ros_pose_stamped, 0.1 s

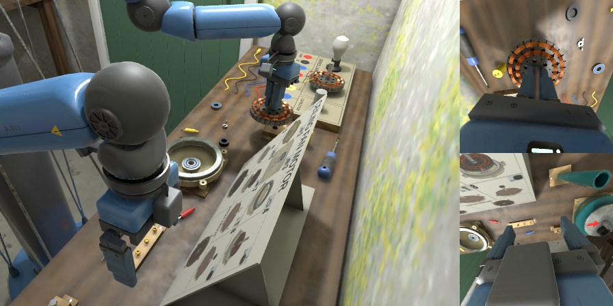R 443 -190 1002, 0 0 -100, 0 -100 0, 94. L 462 378 920, 0 0 -100, -95 33 0, 15. Base. Camera 617 -396 1395, -25 72 -65, 92 38 8
right_pose: {position: {x: 0.4429, y: -0.1897, z: 1.0021}, orientation: {x: 1.000, y: 0.000, z: -0.001, w: 0.001}}
right_gripper: {position: 0.0940}
left_pose: {position: {x: 0.4618, y: 0.3779, z: 0.9205}, orientation: {x: 0.580, y: -0.814, z: -0.001, w: 0.001}}
left_gripper: {position: 0.0148}
base: {forward: 0.0000, left: 0.0000, turn_left: 0.000}

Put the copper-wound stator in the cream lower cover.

right_pose: {position: {x: 0.4414, y: -0.1914, z: 1.0023}, orientation: {x: 1.000, y: 0.000, z: 0.000, w: 0.000}}
left_pose: {position: {x: 0.4300, y: 0.3234, z: 0.9371}, orientation: {x: 0.580, y: -0.814, z: -0.001, w: 0.000}}
left_gripper: {position: 0.0000}
base: {forward: -0.0002, left: -0.0001, turn_left: 0.000}
